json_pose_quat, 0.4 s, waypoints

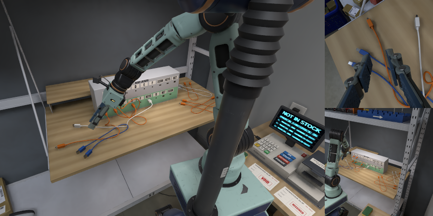R 363 411 109, 5 61 -79, 99 -12 -4, 30. Camera -280 349 583, 78 -29 -56, -33 -94 4
{"arm": {"position": [0.363, 0.411, 0.109], "rotation": [0.225, -0.714, -0.622, -0.228], "gripper": 0.030}}

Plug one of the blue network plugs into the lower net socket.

{"arm": {"position": [0.333, 0.428, 0.112], "rotation": [0.219, -0.558, -0.787, -0.147]}}
